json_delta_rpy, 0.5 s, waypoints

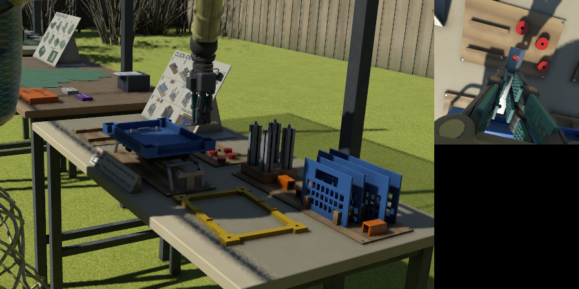R 752 54 132, 1 0 -100, -1 -100 0, 11. Base. Camera -112 -1554 562, 48 83 -27, 87 -49 5

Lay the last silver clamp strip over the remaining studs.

{"arm": {"position": {"x": -116.7, "y": -98.1, "z": 41.6}, "rotation": {"roll": 0.3, "pitch": 1.1, "yaw": 2.3}, "grip": 0.00}, "base": {"forward": 0.2, "left": 0.0, "turn_left": 0.0}}
